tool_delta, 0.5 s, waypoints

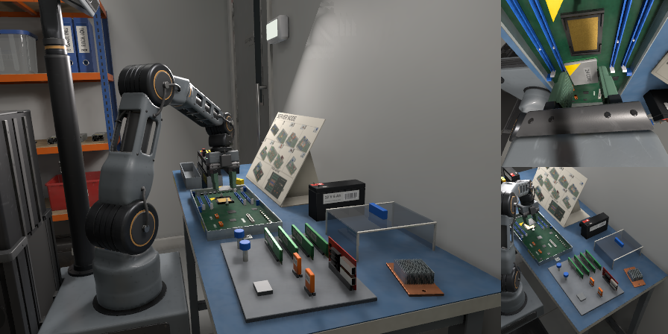R -92 290 1096, 4 98 -18, 94 2 34, 44. Base. Camera 362, -1 21 98, 100 3 0

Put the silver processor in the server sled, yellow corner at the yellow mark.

R533505519500501510495
